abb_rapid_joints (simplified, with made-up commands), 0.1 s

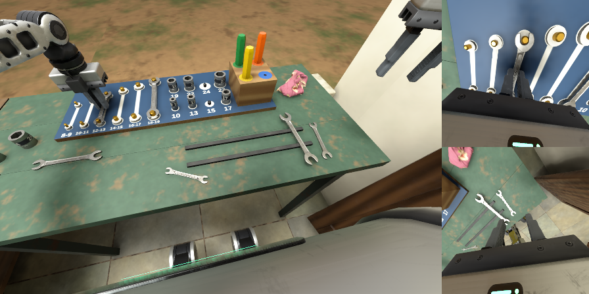R joints 104 85 -76 111 -78 115 -121, 330 -408 215, 0 0 -100, -51 -86 0, 43. L joints 88 30 -95 50 92 -85 20, 593 272 34, 0 0 -100, 0 -100 0, 10. Torso joints 326. Base. Head -12 55. Camera 110 -15 388, 56 -12 -82, -21 -98 0
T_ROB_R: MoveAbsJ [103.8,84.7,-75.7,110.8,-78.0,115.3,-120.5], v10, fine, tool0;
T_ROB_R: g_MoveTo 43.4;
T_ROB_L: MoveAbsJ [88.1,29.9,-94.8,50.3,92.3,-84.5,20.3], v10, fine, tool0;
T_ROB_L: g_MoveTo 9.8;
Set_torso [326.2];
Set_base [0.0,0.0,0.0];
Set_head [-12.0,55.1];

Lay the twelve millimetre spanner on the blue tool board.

T_ROB_L: MoveAbsJ [88.0,29.9,-94.8,50.3,92.3,-84.4,20.3], v10, fine, tool0;
T_ROB_L: g_MoveTo 27.8;
Set_base [0.1,0.1,0.0];
